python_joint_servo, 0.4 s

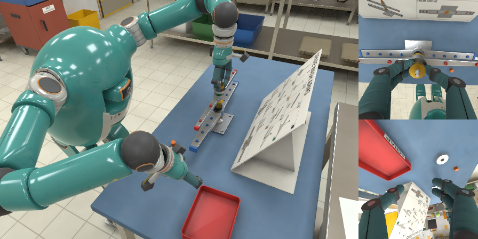R joints 79 80 -35 98 112 -78 -117, 538 -229 129, 14 55 -82, -91 39 11, 57, tips 0 -38 145, 12 36 146, -12 36 146. L joints 128 59 -78 94 -70 97 -29, 506 117 178, 1 0 -100, -6 -100 0, 21, tips 0 20 144, 12 -16 145, -12 -21 146. Torso joints 398. Base. Camera 716 -601 663, -35 67 -66, 90 43 -4
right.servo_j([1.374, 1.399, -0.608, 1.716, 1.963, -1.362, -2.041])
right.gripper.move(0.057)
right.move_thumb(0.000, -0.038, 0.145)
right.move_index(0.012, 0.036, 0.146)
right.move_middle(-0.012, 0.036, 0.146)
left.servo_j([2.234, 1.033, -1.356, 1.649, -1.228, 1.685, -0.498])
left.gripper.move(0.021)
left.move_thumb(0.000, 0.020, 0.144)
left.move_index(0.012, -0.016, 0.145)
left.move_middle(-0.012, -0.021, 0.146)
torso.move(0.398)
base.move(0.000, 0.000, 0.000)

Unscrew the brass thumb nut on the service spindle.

right.servo_j([1.372, 1.402, -0.606, 1.718, 1.965, -1.362, -2.042])
right.gripper.move(0.058)
right.move_index(0.012, 0.037, 0.146)
right.move_middle(-0.012, 0.037, 0.146)
left.servo_j([2.320, 1.047, -1.476, 1.654, -1.170, 1.618, 0.439])
left.gripper.move(0.006)
left.move_thumb(0.000, -0.008, 0.130)
left.move_index(0.012, 0.001, 0.138)
left.move_middle(-0.012, 0.005, 0.135)
